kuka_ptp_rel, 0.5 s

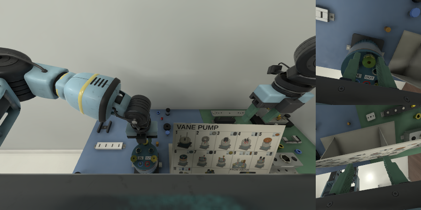R joints 136 71 -116 127 106 -92 54, 324 -330 321, 0 0 -100, -1 -100 0, 60. L joints 108 21 -113 119 -92 68 -83, 320 56 160, 0 -1 -100, 1 -100 1, 33. Torso joints 517. Base. Head 0 46. Camera 93 0 623, 70 0 -72, 0 -100 0

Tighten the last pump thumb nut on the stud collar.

L: PTP_REL {A1 -0.14, A2 -0.05, A3 0.18, A4 -0.30, A5 0.44, A6 0.25, A7 59.35}
